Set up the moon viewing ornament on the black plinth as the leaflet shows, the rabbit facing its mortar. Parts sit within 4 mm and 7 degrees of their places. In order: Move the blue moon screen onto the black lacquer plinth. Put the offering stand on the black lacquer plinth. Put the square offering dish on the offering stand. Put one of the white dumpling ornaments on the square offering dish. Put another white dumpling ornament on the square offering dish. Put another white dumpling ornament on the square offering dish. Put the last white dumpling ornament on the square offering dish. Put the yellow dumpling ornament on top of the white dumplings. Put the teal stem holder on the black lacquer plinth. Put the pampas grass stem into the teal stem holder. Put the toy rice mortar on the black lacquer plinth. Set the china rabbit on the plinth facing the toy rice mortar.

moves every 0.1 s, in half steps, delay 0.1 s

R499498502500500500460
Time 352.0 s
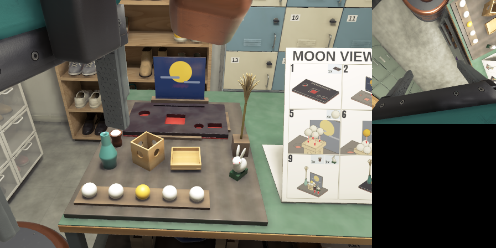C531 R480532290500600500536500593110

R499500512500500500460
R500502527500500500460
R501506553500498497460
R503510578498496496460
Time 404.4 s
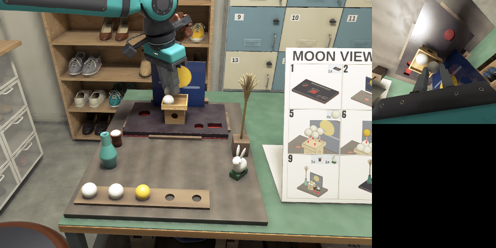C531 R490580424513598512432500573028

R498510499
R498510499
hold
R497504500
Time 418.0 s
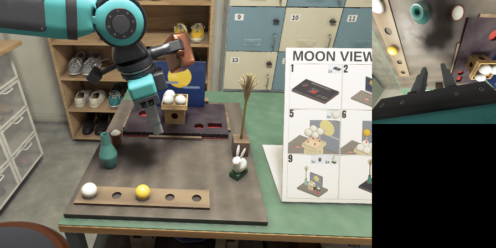C531 R481581375523597506479499598034

R398518405500502493500
R394520411
R398522419499500494500
R407526428
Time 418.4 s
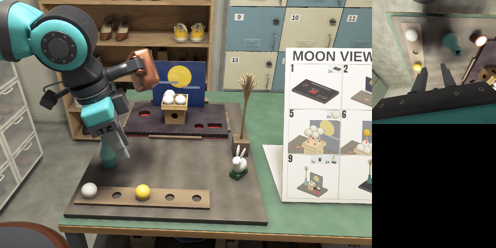C531 R467584361526596506480499598034

R429530444500500497500
R451530462
R474522481
R489510492498502499500
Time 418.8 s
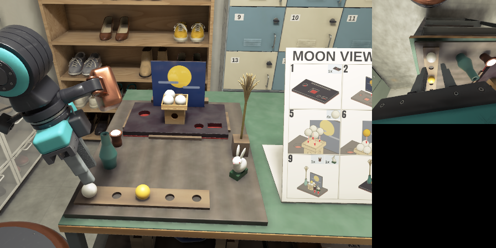C531 R455589351528596507480499598034

R497502498
hold
R499498502500500500500
R499498502
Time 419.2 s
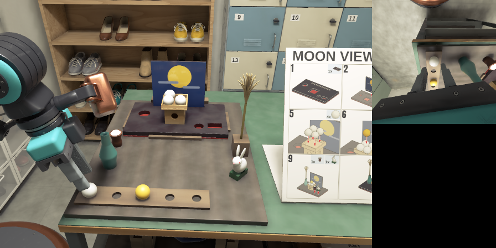C531 R453591350529596506480500598034

hold
hold
hold
hold
R500500503
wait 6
R502514501500500500513
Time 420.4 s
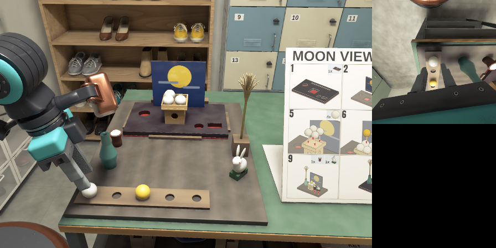C531 R453591350529596506480500598034

R506530502
R508540503
R508538503
R503524502
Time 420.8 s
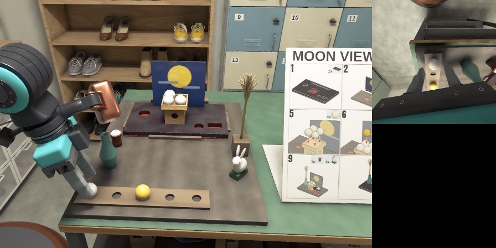C531 R454596351529596506480500598047

hold
hold
hold
R498498499499500502476
hold
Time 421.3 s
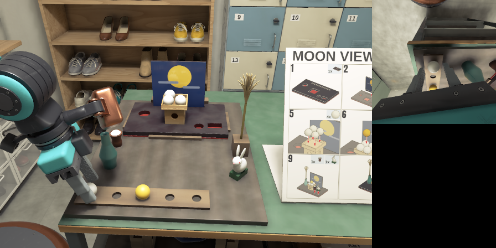C531 R455598351529596506480500598047

hold
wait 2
R499500502501500498494
hold
hold
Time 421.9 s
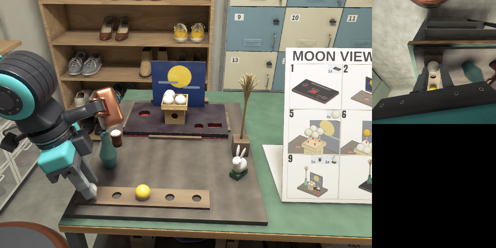C531 R455598351528596506480500598028

hold
hold
R500484500
R500466503
R505440511499498502500
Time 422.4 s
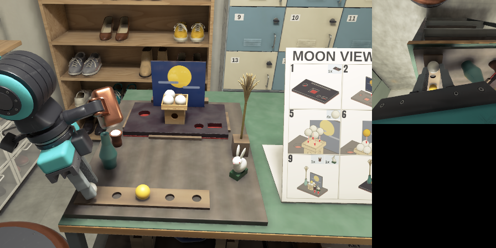C531 R455596351528596506480500598028

R512422524499494502500
R522404538499488502500
R530392551499484502500
R537388566499482504500
